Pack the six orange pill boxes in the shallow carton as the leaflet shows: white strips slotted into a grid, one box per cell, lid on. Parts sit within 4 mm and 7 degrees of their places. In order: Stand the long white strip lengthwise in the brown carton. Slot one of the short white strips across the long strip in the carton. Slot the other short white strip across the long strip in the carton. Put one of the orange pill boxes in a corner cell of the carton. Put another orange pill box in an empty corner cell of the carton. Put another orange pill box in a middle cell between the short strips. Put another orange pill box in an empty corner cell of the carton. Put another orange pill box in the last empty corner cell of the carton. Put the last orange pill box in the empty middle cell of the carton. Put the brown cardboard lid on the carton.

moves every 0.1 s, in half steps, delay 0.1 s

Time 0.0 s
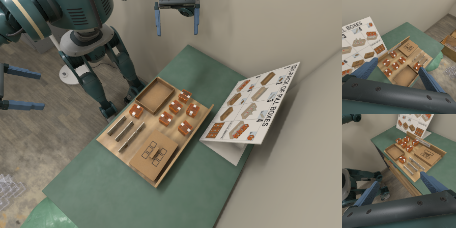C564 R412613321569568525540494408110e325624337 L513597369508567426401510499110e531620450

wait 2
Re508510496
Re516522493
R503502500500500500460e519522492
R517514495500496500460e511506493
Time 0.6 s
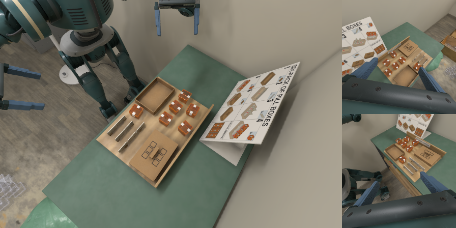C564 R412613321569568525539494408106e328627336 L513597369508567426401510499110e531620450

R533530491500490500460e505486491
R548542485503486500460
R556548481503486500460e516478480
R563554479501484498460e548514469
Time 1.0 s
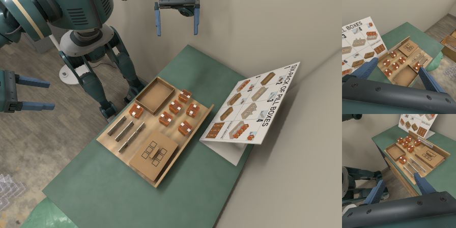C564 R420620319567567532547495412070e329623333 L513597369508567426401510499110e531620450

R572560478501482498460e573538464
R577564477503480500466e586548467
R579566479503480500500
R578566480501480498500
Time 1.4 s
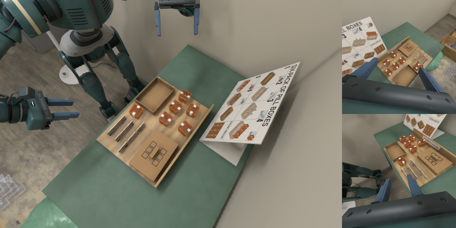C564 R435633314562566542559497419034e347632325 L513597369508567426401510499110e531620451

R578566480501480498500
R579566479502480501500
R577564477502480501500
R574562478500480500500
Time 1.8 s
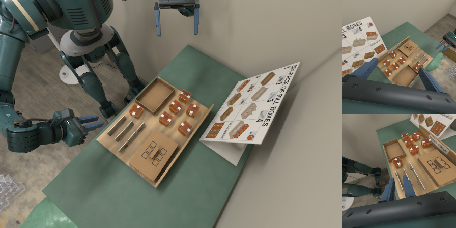C564 R452647309554565552570498429023e369638322 L513597369508567426401510499110e531620451

R569562478500482500500
R561556482500486500500
R551548487501488498500
R536538493500492500500
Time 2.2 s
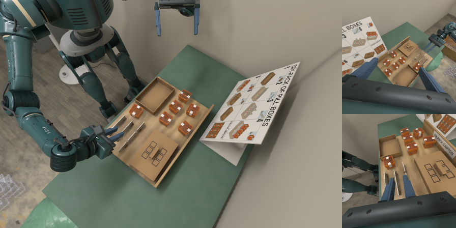C564 R466659305547565560579499439023e388637323 L513597369508567426401510499110e531620451

R518528497
R506516499
hold
hold
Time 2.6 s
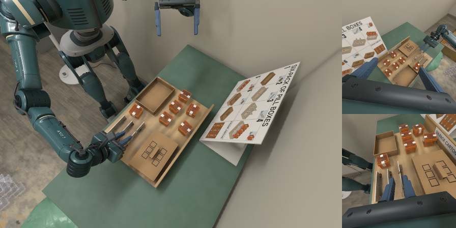C564 R470664305545565561581499441023e391637323 L513597369508567426401510499110e531620451

hold
hold
hold
R508514506501500498500
R513528513
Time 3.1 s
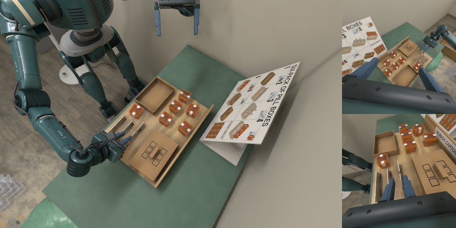C564 R471665305546564561580499441023e391637323 L513597369508567426401510499110e531620451

R515538517503500500500
R513540516
R508538512
R507530508500500500478
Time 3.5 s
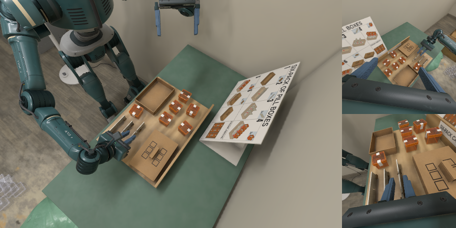C564 R473673308546563562580500441023e393641325 L513597369508567426401510499110e531620451

R503518505
R503508503
hold
R500500500
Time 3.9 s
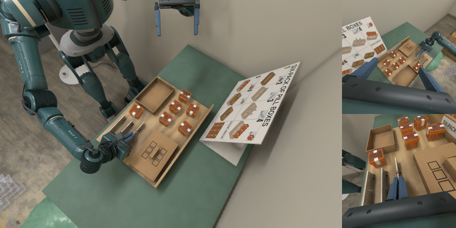C564 R474676309546563562581500441002e394641326 L513597369508567426401510499110e531620451

hold
hold
hold
R502476501
R503452505
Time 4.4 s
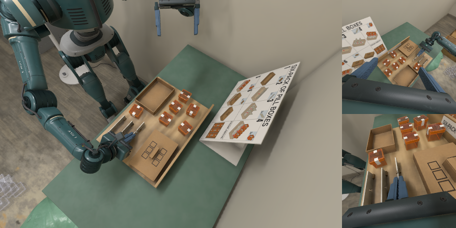C564 R474674309546563562580500441002e393641326 L513597369508567426401510499110e531620451

R511438527
R523440552
R532458575
R539478588
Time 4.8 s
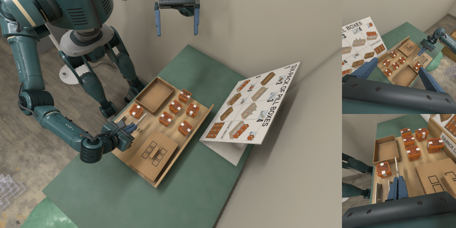C564 R477663316546564562580499441002e391641325 L513597369508567426401510499110e531620451

R543492596
R543496599e515532523
R543500599
R542500598501500498500
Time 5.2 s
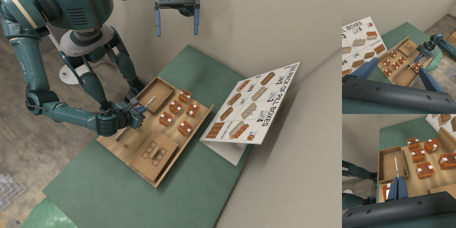C564 R486661337546564562580500441002e393646328 L513597369508567426401510499110e531620451

R540500594
R538502587
R532506572
R525510558
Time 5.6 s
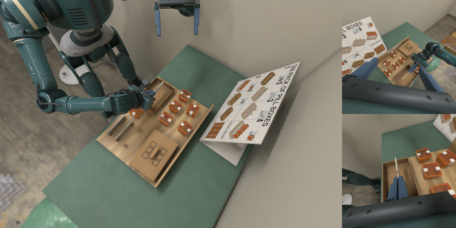C564 R495661356546563562580500441002e398650333 L513597369508567426401510499110e531620450

R514512534
R506512515
R502508501
R500504500
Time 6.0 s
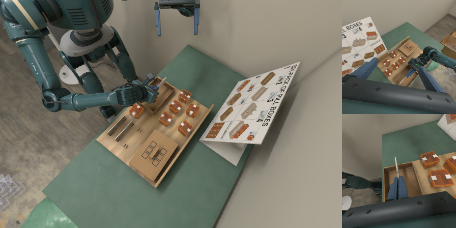C564 R497664362546563562580500440002e400652336 L513597369508567426401510499110e531620450

hold
hold
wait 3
R498504499496500505500
R497508497492500507500
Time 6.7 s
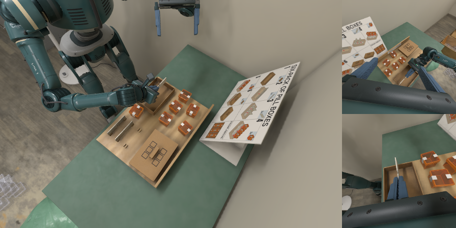C564 R497664362546564561580500440002e401652336 L513597369508567426401510499110e531620450

R498512499492500507500
R500514500495500503500
R502512501
R502508504501500498500
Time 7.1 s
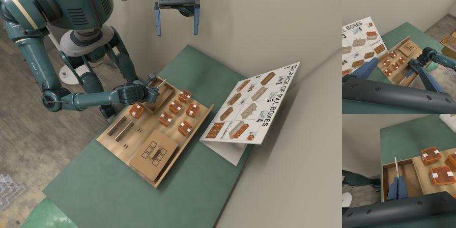C564 R497667362544568559580500440002e401652335 L513597369508567426401510499110e531620450

R500508503505500497500
R498512499509500495500
R498520496
R500524497503500497500
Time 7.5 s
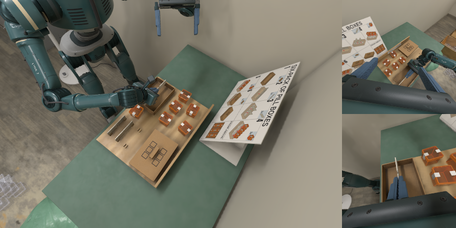C564 R497669362545564562580500440002e400653336 L513597369508567426401510499110e531620450

R499526502501500498500
R499526502
R498516499
hold
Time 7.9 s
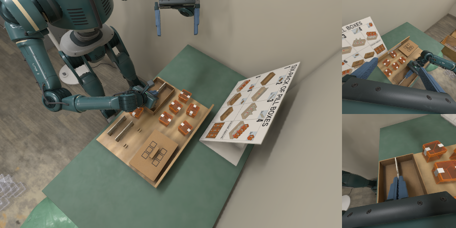C564 R497674362546563562580500440002e399656338 L513597369508567426401510499110e531620450

hold
hold
hold
R500500500500500500520
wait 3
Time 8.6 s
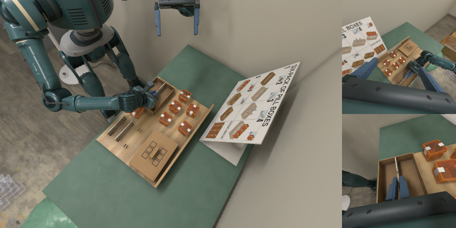C564 R497674362546564562580500440016e398656338 L513597369508567426401510499110e531620450

hold
hold
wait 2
R495476491
R485452480
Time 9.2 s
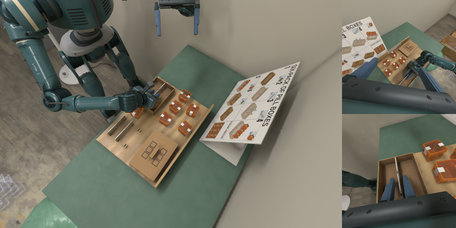C564 R497674362546564562580500441022e398655337 L513597369508567426401510499110e531620450

R466448460499500502500e479484478
R448458443
R433474430497500503500
R425488424495500503500
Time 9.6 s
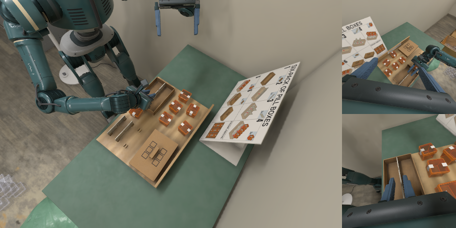C564 R488664352546564561580500440022e391651332 L513597369507567426401510499110e531620450

R422498422495500503500
R422500422495498503500
R422500419495498503500
R422500419496500505500
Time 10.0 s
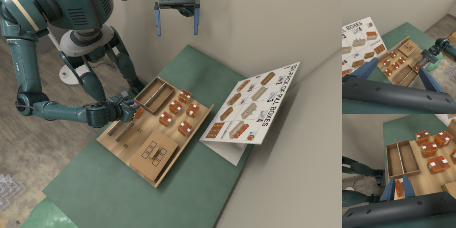C564 R471663336544568558580499441022e378647327 L513597369507567426401510499110e531620450

R423502423496500505500
R428504427495500503500
R439506438495500503500
R451510453
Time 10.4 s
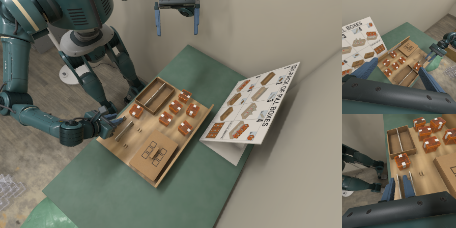C564 R455664319542571556580499440022e368642325 L513597369507567426401510499110e531620450

R473514473499500502500
R489514491499500502500
R498510499
hold
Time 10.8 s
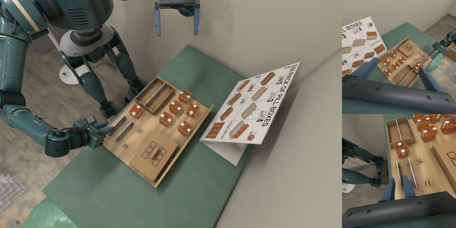C564 R450666315541572555580499440022e366642325 L513597369508567426401510499110e531620450

hold
hold
hold
R503518505e505512507
R507538508
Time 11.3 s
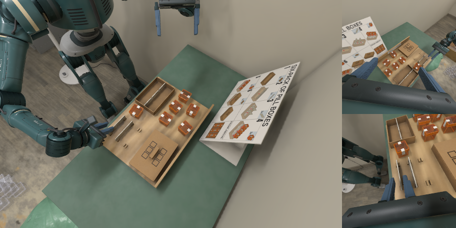C564 R450667314541573555580499440022e366642325 L513597369508567426401510499110e531620450

R505546509
R505538509499500502478
R505524507
R503510503
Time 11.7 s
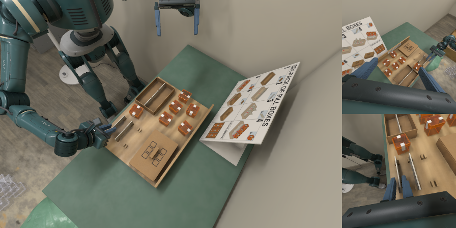C564 R452676317541573555580500441007e367646327 L513597369508567426401510499110e531620451

hold
hold
hold
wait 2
R500476500
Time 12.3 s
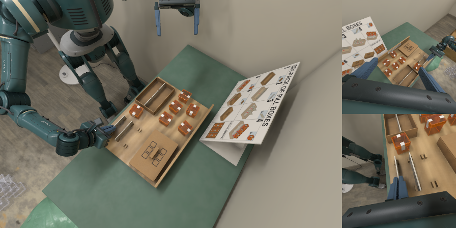C564 R452676317541573555580500440002e367646327 L513597369508567426401510499110e531620451

R503450503500502500500
R514434514500512500500
R524438527500522500500
R531460535500530500500
